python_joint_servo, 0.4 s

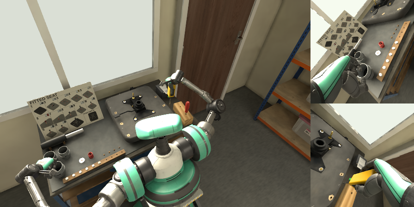R joints 110 68 -53 114 -109 106 -139, 517 -325 1030, -2 -14 -99, 99 -15 0, 35, tips 16 21 124, 20 72 125, 3 71 125, -13 70 121, -28 86 110. L joints 85 120 -62 104 128 -67 -46, 390 520 907, 0 1 -100, -87 49 0, 10, tips 17 -29 106, 18 -65 107, 6 -43 74, -10 -40 66, -21 -39 59. Torso joints 112. Base. Camera -294 310 1914, 60 -38 -71, -52 -86 2
right.servo_j([1.912, 1.195, -0.920, 1.983, -1.902, 1.856, -2.435])
right.gripper.move(0.035)
right.move_thumb(0.016, 0.021, 0.124)
right.move_index(0.020, 0.072, 0.125)
right.move_middle(0.003, 0.071, 0.125)
right.move_ring(-0.013, 0.070, 0.121)
right.move_little(-0.028, 0.086, 0.110)
left.servo_j([1.475, 2.090, -1.080, 1.822, 2.242, -1.164, -0.807])
left.gripper.move(0.010)
left.move_thumb(0.017, -0.029, 0.106)
left.move_index(0.018, -0.065, 0.107)
left.move_middle(0.006, -0.043, 0.074)
left.move_ring(-0.010, -0.040, 0.066)
left.move_little(-0.021, -0.039, 0.059)
torso.move(0.112)
base.move(0.000, 0.000, 0.000)

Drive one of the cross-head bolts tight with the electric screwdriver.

right.servo_j([2.126, 0.947, -1.174, 1.927, -1.907, 1.894, -2.191])
right.gripper.move(0.021)
right.move_thumb(0.017, 0.062, 0.108)
right.move_index(0.020, 0.048, 0.117)
right.move_middle(0.004, 0.058, 0.121)
right.move_ring(-0.013, 0.064, 0.120)
left.servo_j([1.476, 2.090, -1.082, 1.822, 2.243, -1.164, -0.809])
left.move_index(0.017, -0.065, 0.107)
left.move_middle(0.006, -0.043, 0.073)
left.move_ring(-0.010, -0.040, 0.065)
left.move_little(-0.022, -0.039, 0.060)
